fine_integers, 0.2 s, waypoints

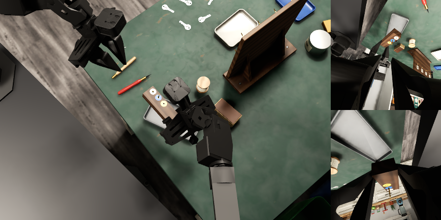R 351 -58 128, -6 57 -82, -99 7 13, 35. L 329 83 273, 11 -64 -76, 95 30 -12, 20. Camera 157 -232 1005, 21 21 -95, 69 -72 -1
35121,-5814,12795,-18022,20159,6955,3504,32915,8293,27317,14703,20994,-6708,1956

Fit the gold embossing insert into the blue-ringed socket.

35952,-6626,11546,-19538,18909,6927,2504,32918,8283,27324,14706,20980,-6706,1942
